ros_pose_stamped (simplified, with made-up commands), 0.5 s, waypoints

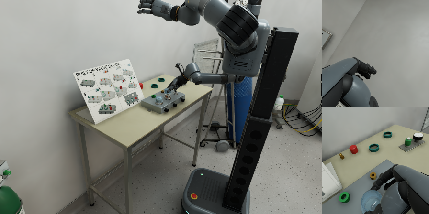R 452 -37 949, 48 46 -74, 37 -88 -31, 25, tips 17 15 124, 26 69 125, 6 45 64, -14 43 56. L 494 165 1440, 74 -64 -21, -67 -67 -33, 96, tips 17 13 122, 29 -106 123, 6 -107 125, -18 -107 121. Base. Camera 30 1163 1493, 32 -82 -47, -92 -39 5
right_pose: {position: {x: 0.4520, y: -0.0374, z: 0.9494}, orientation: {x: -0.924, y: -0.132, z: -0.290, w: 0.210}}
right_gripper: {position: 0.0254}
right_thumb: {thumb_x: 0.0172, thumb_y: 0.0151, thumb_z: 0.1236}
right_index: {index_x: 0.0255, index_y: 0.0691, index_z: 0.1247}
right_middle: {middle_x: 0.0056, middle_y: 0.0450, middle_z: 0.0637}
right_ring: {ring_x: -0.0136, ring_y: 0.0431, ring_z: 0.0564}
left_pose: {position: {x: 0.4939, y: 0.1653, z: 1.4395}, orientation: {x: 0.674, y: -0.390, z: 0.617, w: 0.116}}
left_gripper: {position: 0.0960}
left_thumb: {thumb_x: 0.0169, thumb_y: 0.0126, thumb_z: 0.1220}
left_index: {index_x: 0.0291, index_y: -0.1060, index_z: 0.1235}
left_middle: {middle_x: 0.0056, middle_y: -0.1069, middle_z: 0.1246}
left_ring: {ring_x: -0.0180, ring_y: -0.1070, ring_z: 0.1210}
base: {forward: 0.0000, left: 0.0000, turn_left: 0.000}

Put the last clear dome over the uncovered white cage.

right_pose: {position: {x: 0.4492, y: -0.0321, z: 0.9447}, orientation: {x: -0.926, y: -0.135, z: -0.291, w: 0.201}}
right_gripper: {position: 0.0099}
right_thumb: {thumb_x: 0.0198, thumb_y: 0.0302, thumb_z: 0.1215}
right_index: {index_x: 0.0246, index_y: 0.0554, index_z: 0.1210}
right_middle: {middle_x: 0.0056, middle_y: 0.0451, middle_z: 0.0637}
right_ring: {ring_x: -0.0135, ring_y: 0.0432, ring_z: 0.0564}
left_pose: {position: {x: 0.4941, y: 0.1654, z: 1.4394}, orientation: {x: 0.674, y: -0.390, z: 0.617, w: 0.116}}
